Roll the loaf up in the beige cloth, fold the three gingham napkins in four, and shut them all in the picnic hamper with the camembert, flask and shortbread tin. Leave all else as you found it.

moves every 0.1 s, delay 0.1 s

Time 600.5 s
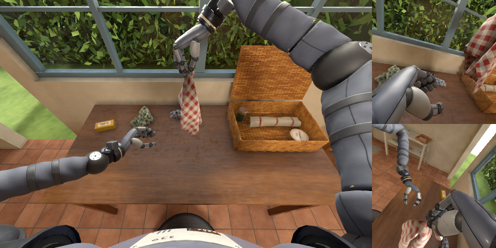C552 R501567355499597475400500504000t515538625i525547625m504548625r488548622l473549609e579539315 L467632332581555521517512402033t515477624i521429625m504429625r488428622l472426610e370579257 E500552

L512509501502499490500e512533485
L512506500501499487500e515538478
L512504500501499487500e522544469
L513504500501498487500e531551460
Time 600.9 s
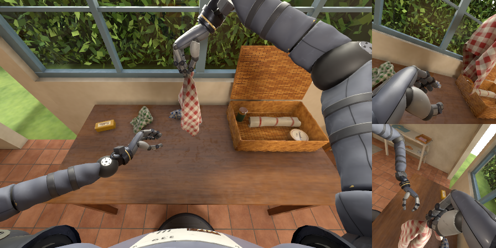C552 R501567355499597475400500504000t515538625i525547625m504548625r488548622l473549609e579539315 L472636333586545523519513403033t515477624i521429625m504429625r488428622l472426610e376594251 E500552

L512505500501498486500
L511506500501498486500
L510506501501498487500e559545459
L511505501501498487500
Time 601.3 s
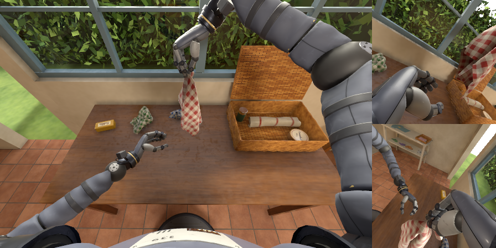C552 R501567355499597475400500504000t515539625i525547625m504548625r488548622l473549609e580539315 L478637333594524525523509403033t515477624i521429625m504429625r488428622l472426610e394616233 E500552

L512504501501498487500
L512505501501498487500e547518486
L512505501501498486500
L512504501501499486500
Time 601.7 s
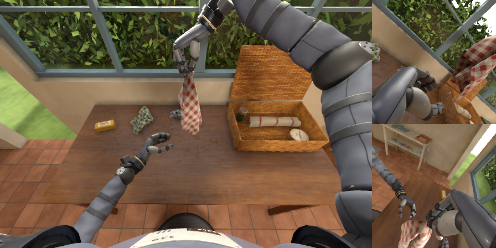C552 R501567355499597475400500504000t515539625i525547625m504548625r488548622l473549609e579539315 L483639333596506528527505404033t515477624i521429625m504429625r488428622l472426610e416628223 E500552

L513504500501499487500e535509497
L512504500501499488500e527506500
L511504501501499489500e520504502
L507502501501499493500e510502503
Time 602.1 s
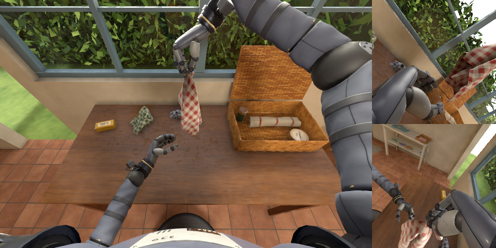C552 R501567355499597475400500504000t515539625i525547625m504548625r488548622l473549609e579539315 L487640333595488529529502404033t515477624i521429625m504429625r488428622l472426610e432632221 E500552

L503501500e503501502
L500501500500500499500e500500501
L500500500
hold
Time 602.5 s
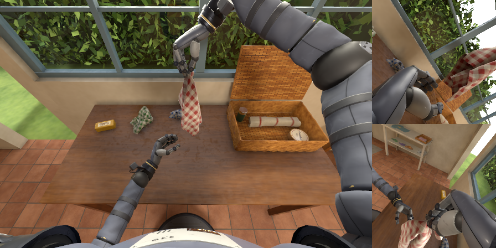C552 R501567355499597475400500504000t515539625i525547625m504548625r488548622l473549609e579539315 L490640334593480530530500405033t515477624i521429625m504429625r488428622l472426610e435633222 E500552

hold
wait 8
L501500500
L503499501e497500502
L508499502e497500505
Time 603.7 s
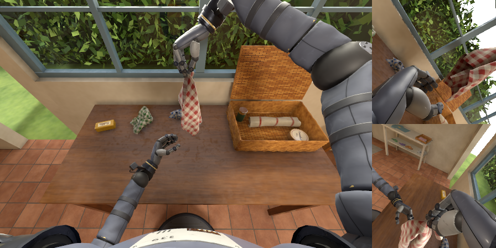C552 R501567355499597475400500504000t515539625i525547625m504548625r488548622l473549609e579539315 L490641334593479530530500405033t515477624i521429625m504429625r488428622l472426610e435633222 E500552

L513498504e502501506
L516498505
L518498505
L517498505
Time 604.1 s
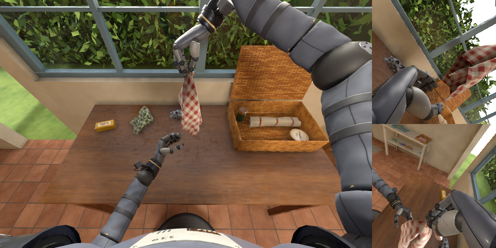C552 R501567355499597475400500504000t515539625i525547625m504548625r488548622l473549609e580539315 L495640335593479530530500405033t515477624i521429625m504429625r488428622l472426610e436633225 E500552

L517497505
L516497505
L514497505
L512497504
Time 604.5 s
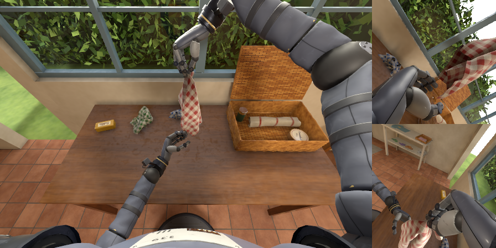C552 R501567355499597475400500504000t515539625i525547625m504548625r488548622l473549609e579539315 L502639338593479530530500405033t515477624i521429625m504429625r488428622l472426610e440634228 E500552

L510497503
L509497502
L509497502
L509497503
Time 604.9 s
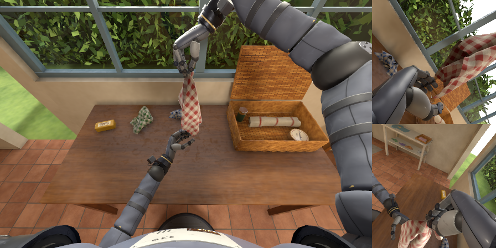C552 R501567355499597475400500504000t515539625i525547625m504548625r488548622l473549609e579539315 L506638339593479530530500405033t515477624i521429625m504429625r488428622l472426610e443634229 E500552

L508497503
L505498502
hold
L501500500
